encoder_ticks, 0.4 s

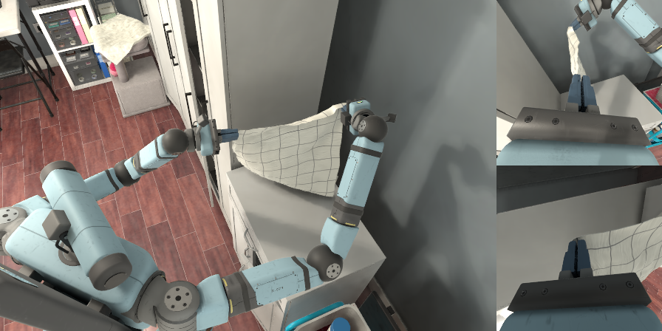R joints 77 48 -28 69 85 -72 62, 772 -509 1351, 77 51 -39, -28 -27 -92, 2. L joints 68 -12 -46 101 23 -64 4, 531 -222 1346, 59 -80 -8, -76 -51 -41, 2. Torso joints 288. Camera -128 -565 2162, 55 25 -79, 40 -92 -1
2925,2590,1734,2829,3018,1232,2753,2,2819,1913,1523,3200,2312,1316,2095,2,288

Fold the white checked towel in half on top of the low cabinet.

3064,2479,1693,2699,2937,1264,2775,0,2922,1925,1594,3141,2347,1286,2222,0,287
